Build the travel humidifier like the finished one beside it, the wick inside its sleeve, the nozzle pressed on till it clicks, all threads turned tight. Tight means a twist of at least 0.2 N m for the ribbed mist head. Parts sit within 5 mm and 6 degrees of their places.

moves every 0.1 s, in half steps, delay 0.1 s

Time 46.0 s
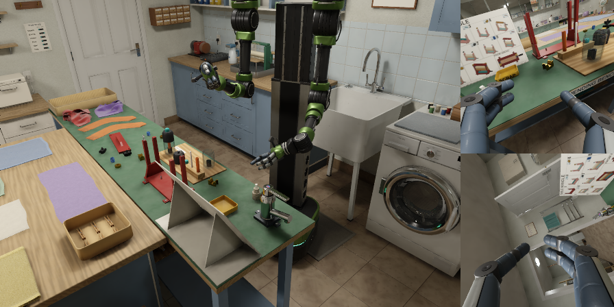C528 R470597597507501400541591504022t500480646i512519646m488519646e513645723 L519693587412529462472533590073t500546646i512455646m488455646e608645666

R471556482521528486500 L471498533504504508500
R474550484519526487500 L473498530505504507500
R470560486524528486500 L469500534505504507500
R466578485531532484500 L464500541505504507500
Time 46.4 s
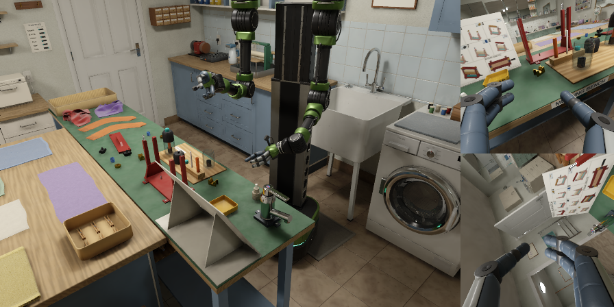C528 R465607594492513401548587508022t500480646i512519646m488519646e514645723 L514692591410526465473529592073t500546646i512455646m488455646e608645667

R461598484541536482500 L455500549506504508500
R460614486549540478500 L449500556508504509500
R459626487556542476500 L444500560510504510500
R464628491560542474500 L441502563511504512500
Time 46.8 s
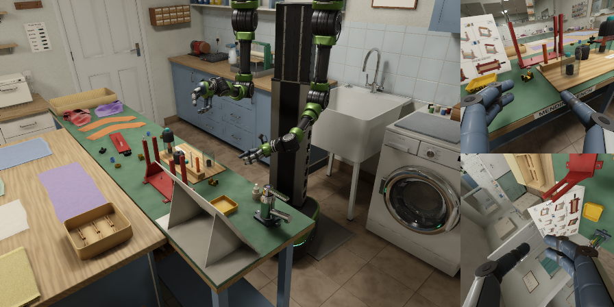C528 R456628591472543414563576517022t500480646i512519646m488519646e512644718 L504693601408523468473523594073t500546646i512455646m488455646e608645668

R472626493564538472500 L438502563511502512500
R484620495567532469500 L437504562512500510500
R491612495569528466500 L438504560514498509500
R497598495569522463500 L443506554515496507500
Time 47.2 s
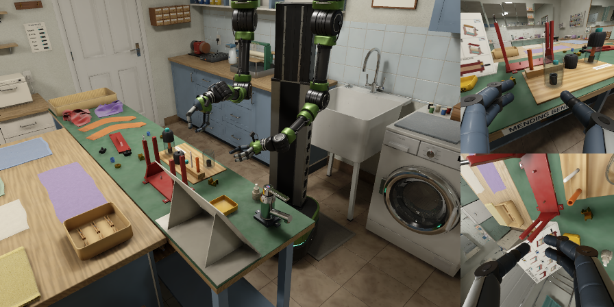C528 R452649590467574441578557527022t500480646i512519646m488519646e510643709 L494693611407520470472515595073t500546646i512455646m488455646e607645667

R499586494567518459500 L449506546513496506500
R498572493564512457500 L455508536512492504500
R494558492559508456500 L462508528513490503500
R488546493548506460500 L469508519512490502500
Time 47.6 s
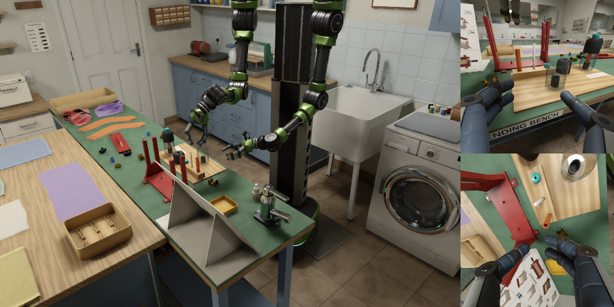C528 R451667589488598484592518536022t500480646i512519646m488519646e501633685 L484695619408519467467505594073t500546646i512455646m488455646e604644666

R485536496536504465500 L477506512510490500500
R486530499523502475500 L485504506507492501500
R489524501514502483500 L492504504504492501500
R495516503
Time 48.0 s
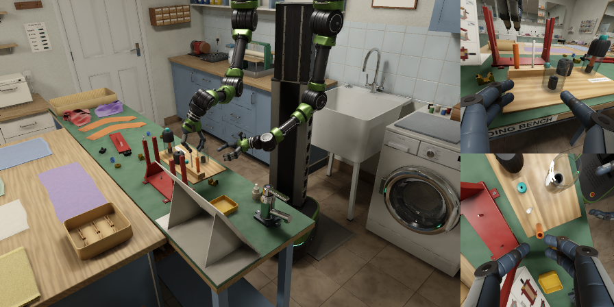C528 R449673589504600501593496535022t500480646i512519646m488519646e496626675 L480696620409521463462501593073t500546646i512455646m488455646e603644666

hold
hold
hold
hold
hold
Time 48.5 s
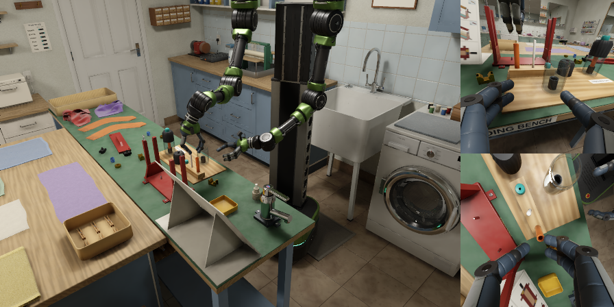C528 R449674589507600503594493534022t500480646i512519646m488519646e494625674 L480697620410521462461500592073t500546646i512455646m488455646e602644666

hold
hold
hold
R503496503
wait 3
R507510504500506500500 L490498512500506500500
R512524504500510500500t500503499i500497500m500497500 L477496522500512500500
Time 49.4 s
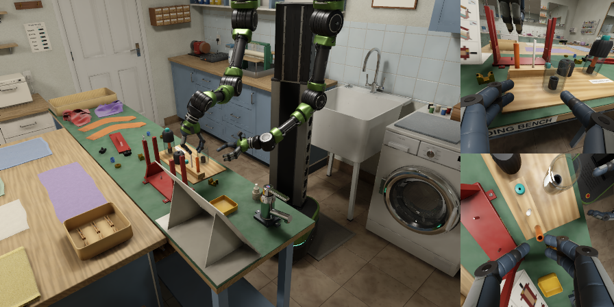C528 R449674589507600503594493534022t500480646i512519646m488519646e494625674 L480697620410521462461500592073t500546646i512455646m488455646e602644666

R512538504500510500500t500504499i500498500m500498500 L459496531500518500500
R507544504t500503500i500498500m500498500 L445498530500518500500
R503540503t500503499i500498499m500498499 L434502518500514500500
R503534503t500507497i500494498m500494498 L432508501
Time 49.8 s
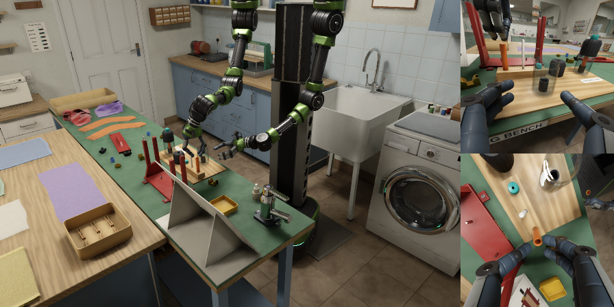C528 R451681590507600503595493529017t500483645i512517646m488517646e495626674 L472696625407521471470500596073t500546646i512455646m488455646e594643662

R502520501t500502500i500499500m500499500 L432512488
Rt500505499i500497500m500497500 L435512485t500496500i500504500m500504500
Rt500507498i500495499m500495499 L445508486t500497500i500502500m500502500
Rt500506497 L459506490t500493500i500506500m500506500
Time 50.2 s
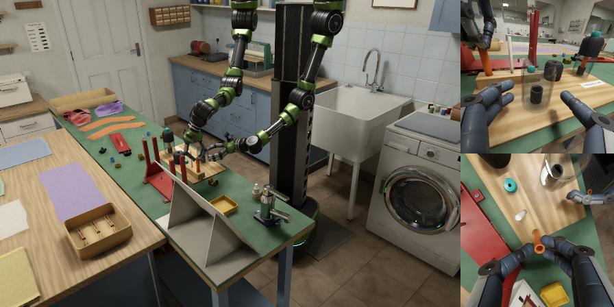C528 R451685590507600502595493529010t500487644i512514646m488514646e495626674 L461698624406520473472500596072t500545646i512456646m488456646e583639656

Rt500503499i500497499m500496499 L478504495501500498500t500499500i500501500m500501500
Rt500501501i500499500m500498500 Lt500494499i500506500m500506500
Rt500500501m500499500 L500498500t500501500i500501500m500501500
Rt500501500 Lt500496500i500504500m500504500
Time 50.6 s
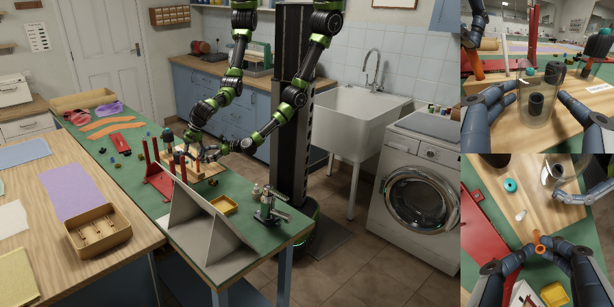C528 R451685590507600502595493529007t500488644i512512646m488513646e495626674 L455700622406521473472500596061t500540645i512461646m488461646e574636652

Rt500505497i500496498m500495498 Lt500495500i500505500m500505500
Rt500509496i500493498m500492497 Lt500495500
Lt500501500i500505500m500501500
Rt500508497i500493498 Lt500497500i500502500m500502500
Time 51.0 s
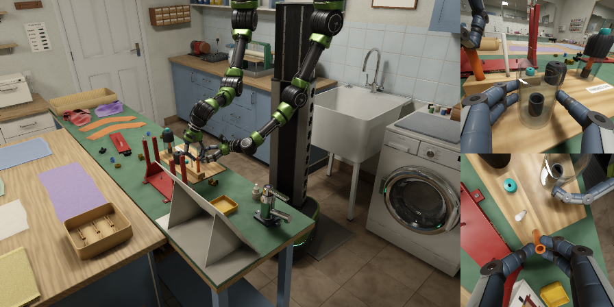C528 R451685590507600502595493529005t500490643i512512645m488512645e495626674 L455700622406521473472500596056t500537645i512464647m488463647e574636652

Rt500508497i500493497m500493497 Lt500491498i500505499m500506499
Lt500485498i500508499m500509499
Lt500485497i500509498m500510498
Li500511498m500512498
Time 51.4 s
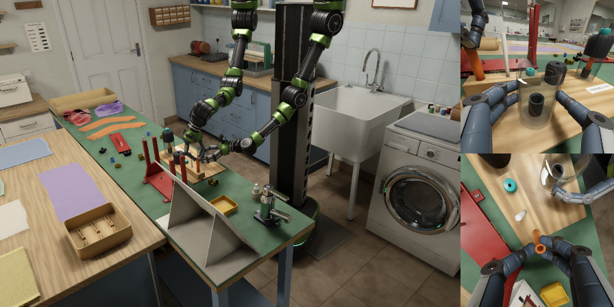C528 R451685590507600502595493529004t500490643i512511645m488511645e495626674 L455700622406521473472500596054t500536645i512465647m488464647e574636652

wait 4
L504498501
hold
hold
hold
R502480501
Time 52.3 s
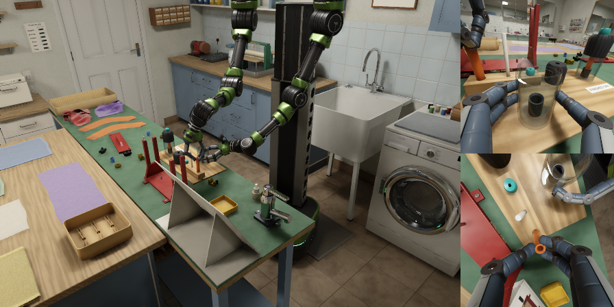C528 R451685590507600502595493529004t500490643i512511645m488511645e495626674 L456700622406521473472500596054t500535645i512465646m488464646e575636652

R503458503
R503426505
R503406513
R505400535
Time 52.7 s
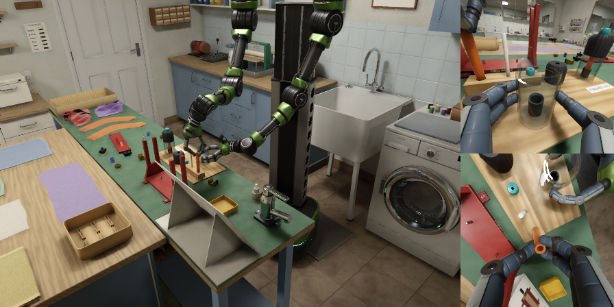C528 R451674590507600502595493530004t500490643i512511645m488511645e495626675 L456700622406521473472500596054t500535645i512465646m488464646e575636652

R506408562
R509432590
R511454607
R512476615
